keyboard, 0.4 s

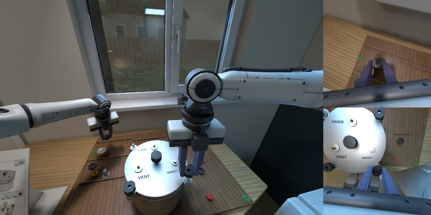R 82 306 220, 0 100 0, 100 -1 7, 31. L -318 405 501, -25 91 32, 79 0 61, 31. Base. Camera 513, 0 41 91, 100 0 0

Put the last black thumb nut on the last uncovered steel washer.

R> f10 x31 L> d68 r57 s61 e12 x10
